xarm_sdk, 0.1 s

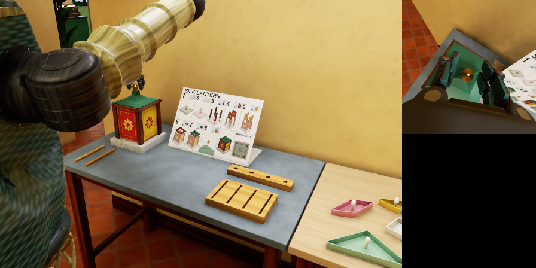R 967 1 301, 57 -5 -82, -8 -100 0, 50. Base. Camera -474 -565 718, 90 16 -41, 17 -98 0
arm.set_servo_cartesian([967.0, 1.4, 300.6, 179.7, -35.2, -4.2])
arm.set_gripper_position(376)
base.move(0.0, 0.0, 0.0)

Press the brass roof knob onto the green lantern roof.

arm.set_servo_cartesian([967.3, 1.1, 308.2, 179.7, -35.3, -4.1])
base.move(0.1, 0.1, 0.0)
